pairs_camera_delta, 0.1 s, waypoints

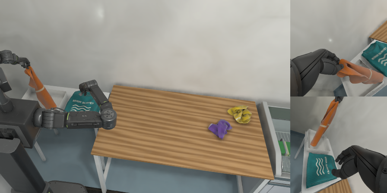R -437 -25 1704, -14 59 79, -62 -68 40, 22, tips 13 22 104, 18 57 105, 3 57 105, -10 57 102, -24 59 92. L -829 -198 1680, -2 66 75, -19 73 -66, 0, tips 20 -44 102, 18 -59 105, 7 -45 107, -10 -47 102, -24 -48 92. Base. Camera 1651, 3 -69 -72

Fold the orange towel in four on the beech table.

R: position x=+10 y=+8 z=-10 rotation rx=+0.4 ry=-0.3 rz=+0.4 grip=+1 thumb thumb_x=+0 thumb_y=-1 thumb_z=+0 index index_x=+0 index_y=+0 index_z=+0 middle middle_x=+0 middle_y=+1 middle_z=+0 ring ring_x=+0 ring_y=-1 ring_z=+0 little little_x=+0 little_y=+1 little_z=+0 | L: position x=+12 y=+5 z=-14 rotation rx=+0.7 ry=+0.0 rz=+0.4 grip=+1 thumb thumb_x=-3 thumb_y=-21 thumb_z=-14 index index_x=-1 index_y=+13 index_z=-4 middle middle_x=-3 middle_y=+11 middle_z=-7 ring ring_x=+0 ring_y=+0 ring_z=+0 little little_x=+0 little_y=+0 little_z=+0 | base forward=-57 left=-77 turn_left=+0.0
